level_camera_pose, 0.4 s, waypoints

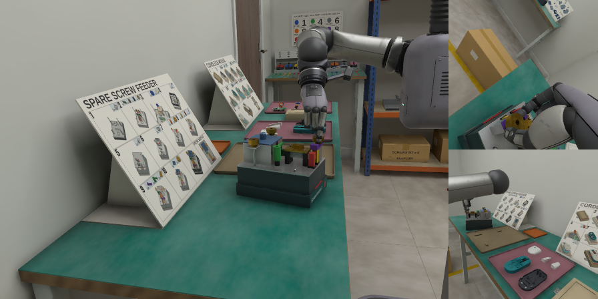R 197 235 798, 0 100 1, -19 1 -98, 9, tips 13 25 104, 12 56 105, 5 36 54, -8 34 49. Base. Camera 369, -2 30 95, 100 6 0
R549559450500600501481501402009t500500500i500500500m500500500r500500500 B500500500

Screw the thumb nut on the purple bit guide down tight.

R550559449501600500414500450000t501516495i503483495m500501498r500501498
